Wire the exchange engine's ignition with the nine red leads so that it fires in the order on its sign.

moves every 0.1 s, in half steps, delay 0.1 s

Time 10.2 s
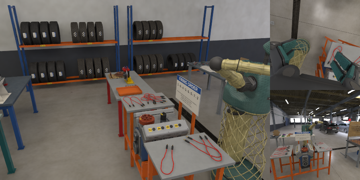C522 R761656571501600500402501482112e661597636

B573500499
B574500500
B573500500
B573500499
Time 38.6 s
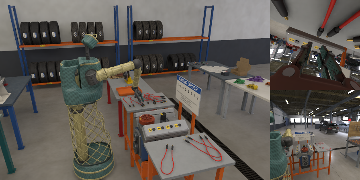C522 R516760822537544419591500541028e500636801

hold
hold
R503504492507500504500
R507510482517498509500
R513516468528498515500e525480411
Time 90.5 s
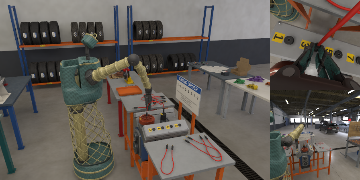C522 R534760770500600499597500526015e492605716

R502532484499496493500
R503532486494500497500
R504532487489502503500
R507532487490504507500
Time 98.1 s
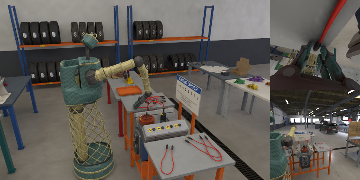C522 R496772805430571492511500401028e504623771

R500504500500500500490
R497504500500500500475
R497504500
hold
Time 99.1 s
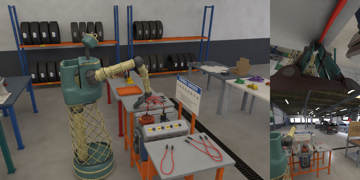C522 R496771805430571492511500401015e503621771

R506452492489510497500
R512442486482514495500
R517440478473518495500e476444515
R523444469466524494500
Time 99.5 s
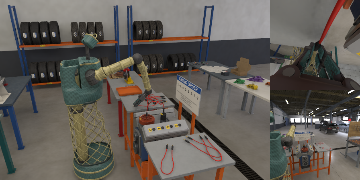C522 R497763803431572491505492400015e500613773

R527448462462528492500
R530450459459530489500
R530448459458530488500
R529448461458530488500
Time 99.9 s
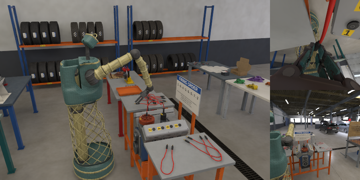C522 R503751795432572485484466407015e494602779

R529450461459530487500
R530452459459530487500
R530452459459530487500
R530452459461530485500
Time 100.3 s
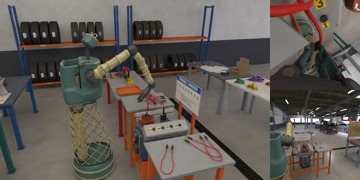C522 R510739785435573478458441431015e485594791

R530452457459530484500
R533458454461532482500
R535464452461530482500
R539472451462530481500
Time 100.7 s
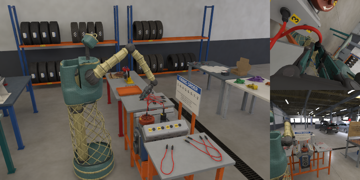C522 R516730777437573472440432459015e481592798

R538478450462530481500
R538482447462530481500e501516518
R540484444462530478500e510512496
R542492443462530478500e513518499
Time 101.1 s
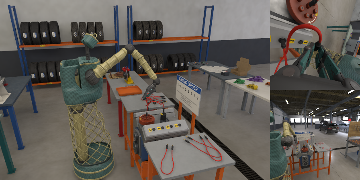C522 R525725765440572465424435498015e481595803

R540500447464528477500e512532516
R539508448464528477500
R539514448465528475500
R538520447466528474500e520546512
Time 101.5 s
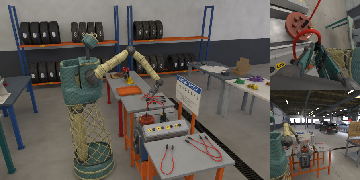C522 R533725754443572460418450528015e483601806

R536522445466528474500e523536492
R525526448469526477500e521536493
R513532454471524478500e518542507
R496540462475520480500e511542517
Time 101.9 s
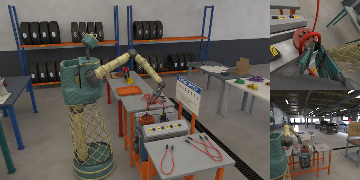C522 R540731741446570454421477557015e489612806

R485544467480516483500e508540520
R479542470483514486500e505534517
R478534474486512488500e504528516
R483526483493506493500
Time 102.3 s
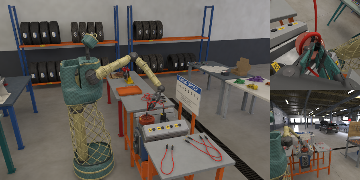C522 R537740734448570450428496569015e491620810

R489514491496504496500
R494506497
hold
hold
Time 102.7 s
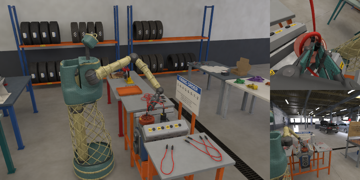C522 R535743732449569449429500571015e491621810

R500508500
R500516500497500500500
R500522500
R500524500499500501500
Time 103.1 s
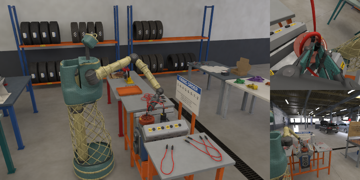C522 R535745732449569449429500571015e491623811

R500524500499500501500
R500520500
R499512499
R497506497
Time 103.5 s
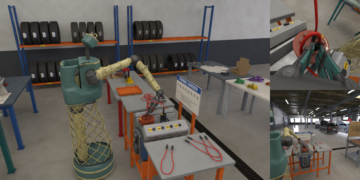C522 R536750732448568448429500571015e493627811

R494506494
R493510493
R493512493
R493514493
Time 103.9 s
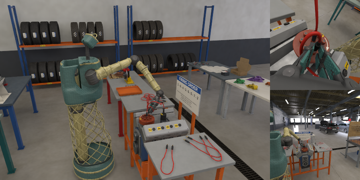C522 R536750732448568448429500571015e493628811

R494518494
R494522497
hold
R493520496
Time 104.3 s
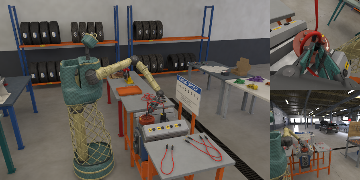C522 R536750732448567447429501571015e493629811

hold
hold
hold
R497522497499500501500
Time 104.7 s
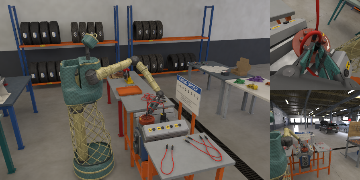C522 R536752732448568448429500571015e493629811

R500536500497500503500
R500542500497500503500
R499546499501500501500
R500550497507500502500
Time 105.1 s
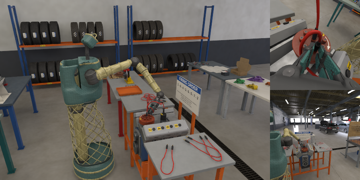C522 R536754732446564445430501571015e494634811

R506506497501500499500
hold
hold
R506498500500498497500
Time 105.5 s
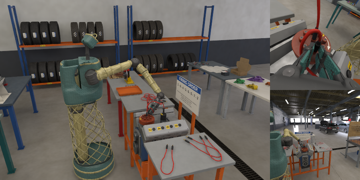C522 R536754732444563445430500572015e494635812

hold
R506500500500498497500
R506502500504498493500
R504504501510496490500
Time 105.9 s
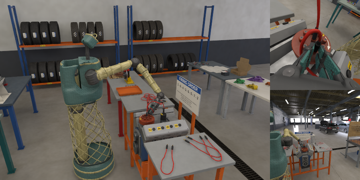C522 R536754732445563446430500571015e494634811

R504504501509496492500
hold
hold
R507514502499508499500
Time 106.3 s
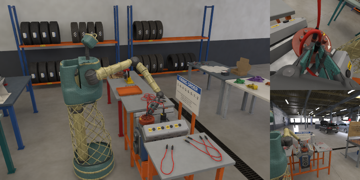C522 R536754732448567447429500570015e494632811

R510522499497518500500
R510530499500524500500
R509538497
R503542503504474496500
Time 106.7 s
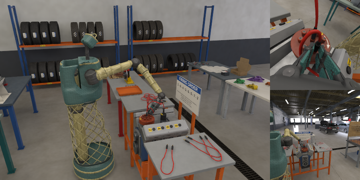C522 R536754732440564452438501578015e497636807

R506504500500500500500
hold
hold
hold
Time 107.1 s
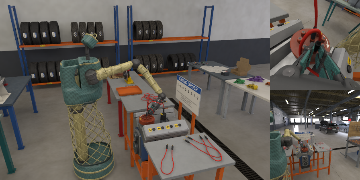C522 R536755731438563453440500580015e497637807

hold
hold
hold
R503502503506482492500
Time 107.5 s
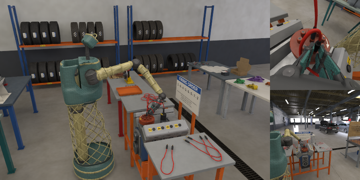C522 R536755731438563453440500580015e497637807

R500502506510468487500
R500504506506476489500
hold
hold
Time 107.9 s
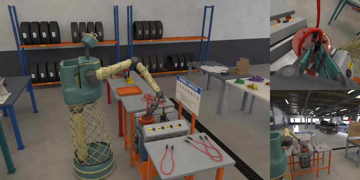C522 R536755732450568447429502570015e494632812

R508512500501508501500
R510520499499518501500
R511530497497522500500
R509536497500514497500
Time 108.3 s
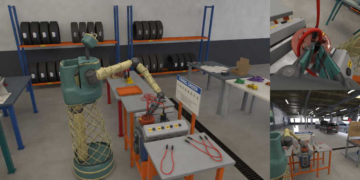C522 R536755732444566450434501575015e496635809

R503542503504474496500e490500521
R506504500500498500500e499496501
R507504499e509504483
Re507498485
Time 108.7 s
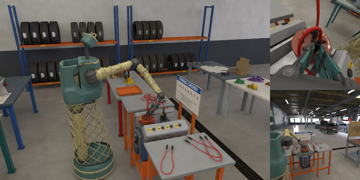C522 R536755732442563448434502575015e496638809

hold
hold
hold
R504502501506486492500
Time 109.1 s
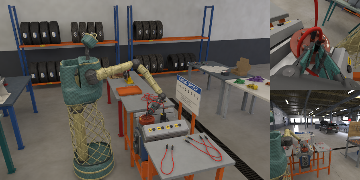C522 R536755732439563452438501579015e497638807

R501502501512474486500
R501502501509478489500
hold
hold
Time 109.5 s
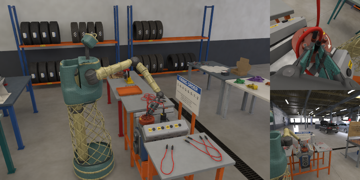C522 R536755732449569448430501571015e494632811

hold
R507512499499506499500
R509520497497516500500
R510528496497522500500
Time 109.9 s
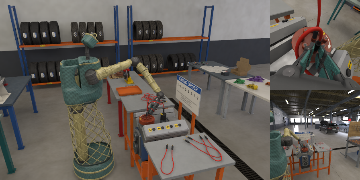C522 R536755732445567450433500574015e496635809

R507536496500514497500
R501542501503474494500
R497544506506444494500e471478548
R503544503507484493500e502484487
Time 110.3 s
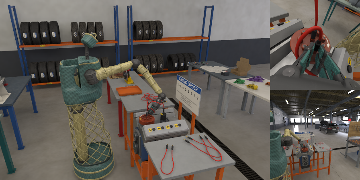C522 R536755732442563448434501575015e496637810

R511540495510538493500e537502423
R506540494511510495500e513496471
R507506496500498500500 B500500500
R504500501500508500500
